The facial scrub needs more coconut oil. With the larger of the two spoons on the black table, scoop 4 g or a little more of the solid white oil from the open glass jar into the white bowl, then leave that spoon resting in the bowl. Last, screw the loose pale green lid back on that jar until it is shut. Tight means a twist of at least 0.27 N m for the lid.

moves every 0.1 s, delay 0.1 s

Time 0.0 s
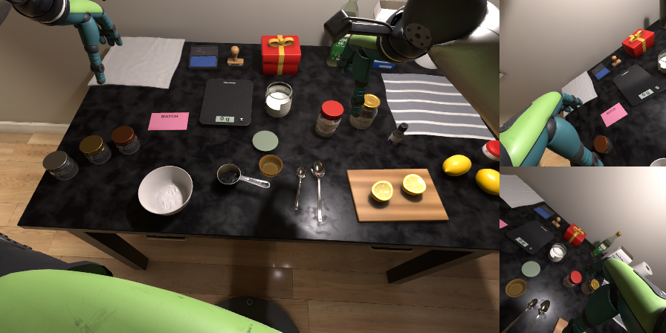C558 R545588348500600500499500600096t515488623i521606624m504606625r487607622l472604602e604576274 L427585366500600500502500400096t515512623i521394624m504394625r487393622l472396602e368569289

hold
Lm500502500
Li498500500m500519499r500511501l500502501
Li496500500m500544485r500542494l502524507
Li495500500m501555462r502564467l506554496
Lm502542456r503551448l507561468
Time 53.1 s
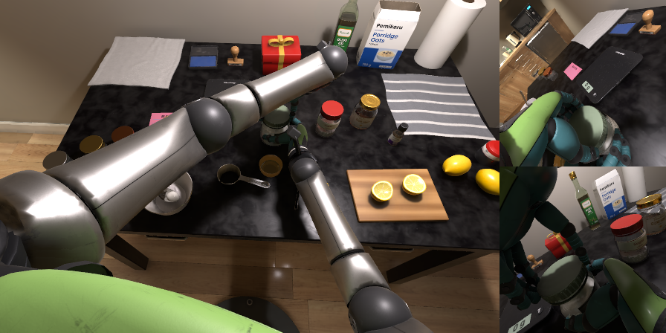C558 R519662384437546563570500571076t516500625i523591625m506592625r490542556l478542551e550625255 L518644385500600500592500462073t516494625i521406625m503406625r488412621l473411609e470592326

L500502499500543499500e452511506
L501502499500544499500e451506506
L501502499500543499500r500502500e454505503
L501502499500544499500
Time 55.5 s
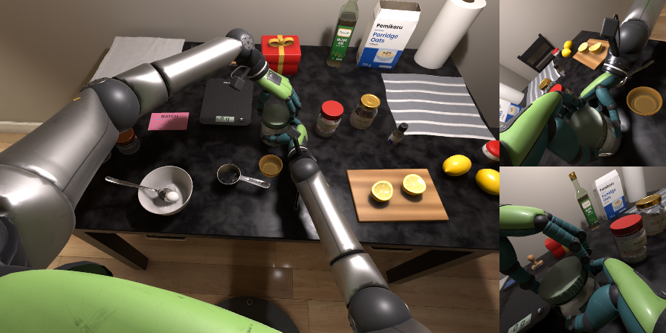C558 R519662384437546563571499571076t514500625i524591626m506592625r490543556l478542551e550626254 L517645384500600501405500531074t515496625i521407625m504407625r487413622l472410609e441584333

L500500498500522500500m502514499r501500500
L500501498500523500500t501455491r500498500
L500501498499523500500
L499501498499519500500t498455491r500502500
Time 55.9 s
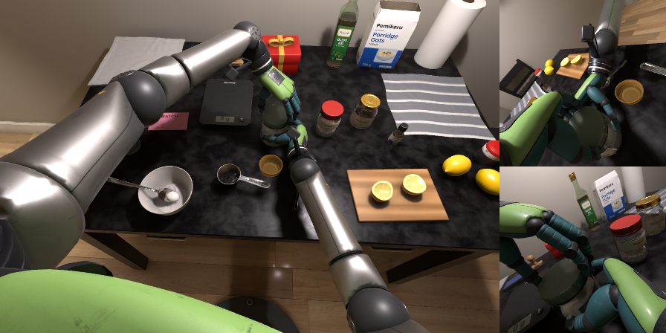C558 R519662383438546563571499570076t515500625i524591626m505592625r490543556l478542551e549626254 L517645384500600501420500560073t518496625i520407625m503408625r488413622l472410609e456580334

Lm502513499r500506500
R500500500500500500500 L500500500500499500500
Lt495455491m503513499r500499500
Lt495455491r500497500
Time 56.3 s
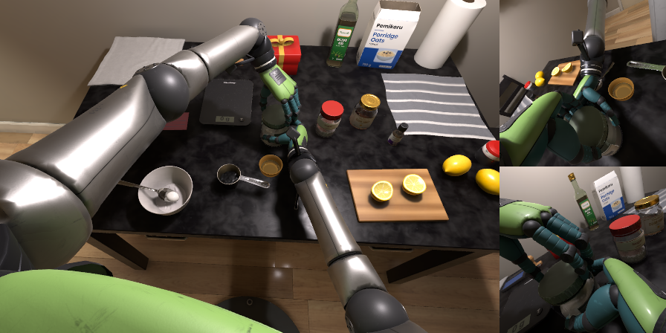C558 R519662383438546564572499570076t515500625i524591626m505592625r490543556l478542551e548626254 L517645385501600501424500566073t518495625i520407625m503408625r487415622l472410609e458580334

Li500528498r500499500
Lt496456491r500505500
hold
L500500499499502500500t495456491r500503500
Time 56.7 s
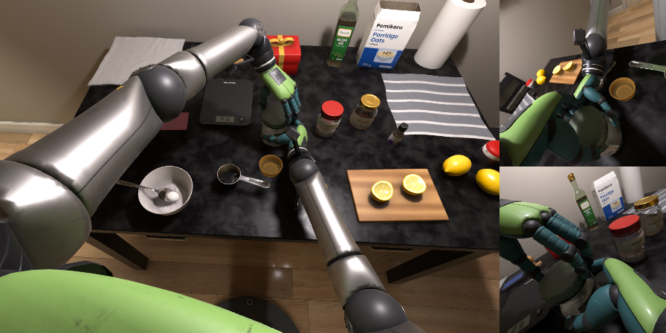C558 R519662383438546564572499570076t516500625i524591626m505592625r490543556l478542551e548626254 L517645385501600501424500565073t517495625i521407625m504407626r487414622l472410609e458580334

Rt501543495i499477499m500480498 L500500499498502500500t497460493i499525499m502513499r500499500
Rt500520500i500489500m500491499 Lt497481500i500511501m501506500
Rt500499500i500501500m500500501 Lt501500500i500499500m500499500r501500500
Rm500501500 Lt500501500i500499500r500499500l500499500
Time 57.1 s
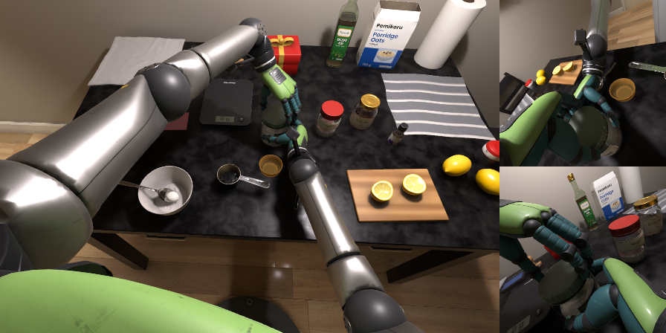C558 R519662383438546564572499569078t516499624i524592625m505592625r490543556l478542551e548626254 L517645385500600500425500566075t517496625i521406625m504407626r487414622l472410609e461579334

Rt500499500i500502500m500502500 Lt500501500i500498500m500498500r500498500l500498499
Rt500499500i500502500m500502499 Lt499501500i500498500m500498500r500497500l500497499
Rt500497500i500504500m500504500 Lt499503500i500497500m500496500r500496500l500495498
Rt500492499i500509500m500510500r500498503l501499504 Lt498510499i500492500m500491500r500486500l499488495
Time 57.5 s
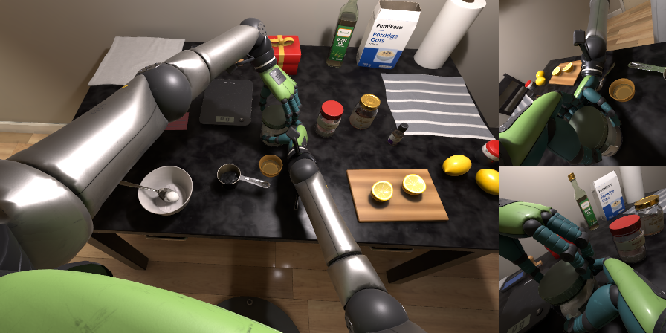C558 R519662383438546564571499570083t515497624i524594625m505595625r490543556l478542551e549626254 L517645385500600500425501566080t518499625i521403625m503405626r487411622l473410609e461579334

Rt500492499m501510500r500497504l500499503 Lt498510499i500494500r500486500l499489495
Ri500507499r500499505l501498506 Lm501495500l499492496
Rr500499503l500499503
Rm500501500
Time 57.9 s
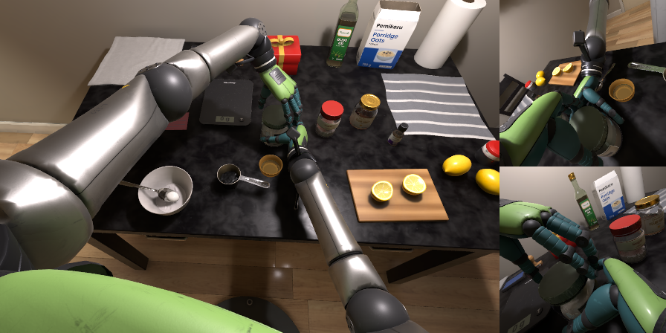C558 R519662383438546564571499570096t515488623i524604625m506605625r490541561l478540555e549626254 L517645385500600499425501567096t516509624i521396625m504396626r487397622l472398604e461579334

Rr500500502l500500502
R506495494r500500502e514503494 L499489500
R514489485r500500502e532506487 L497473498
R519487479r500500502l501500502e543505483 L491464493
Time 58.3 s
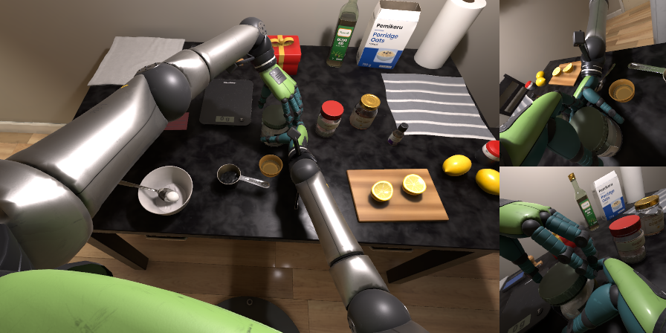C558 R521660381438546564571499570096t515488623i524604625m506606625r490541563l478539558e555627251 L517642384500600499425501567096t516509624i521396625m504396626r487397622l472398603e456578335

R519485479r500500502e540503483 L484464487
R520480479r500500502 L477466482
R521474478 L472467477
R522469477 L471467475
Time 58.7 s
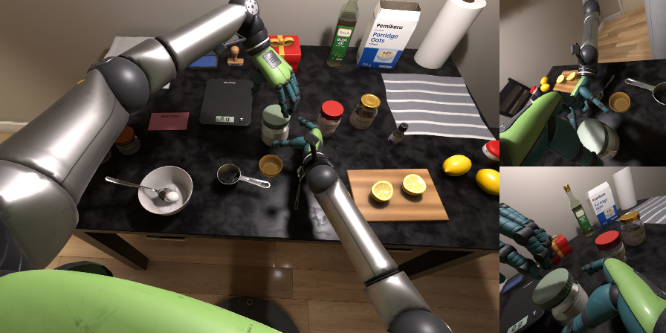C558 R530652372438546564572499570096t515488623i524604625m506606625r490540566l479539559e572628243 L509627378500600500425500567096t516509624i521396625m504396626r487397622l472398603e434577335

R522465477 L471467475e454491493
R522464477 L479477482
R522465478 L491491492
R515476485 Lt499500500r500499500
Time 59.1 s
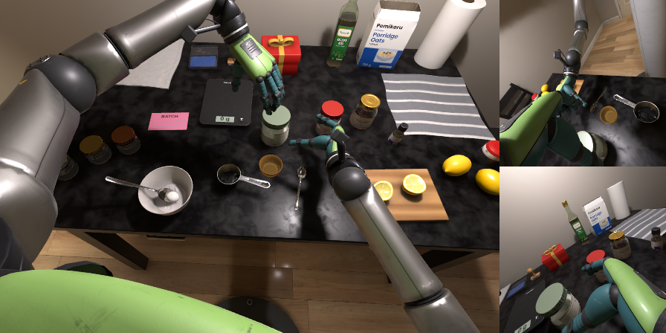C558 R540637362438546564572499570096t515488623i524604625m506606625r490540566l479539560e586625235 L498615369501600500425500566096t516509624i521396625m504396626r487397622l472398603e420575333

R506490494
hold
hold
hold
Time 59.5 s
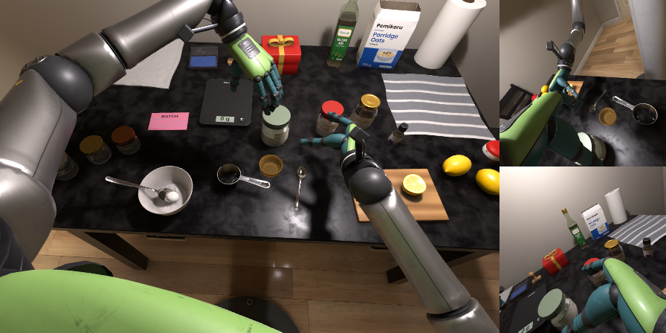C558 R542633359438546564571499570096t515488623i524604625m506606625r490540566l479539560e588625234 L499615369501600499425501566096t515509624i521396625m504396626r487396622l472398603e421575333

hold
hold
hold
hold
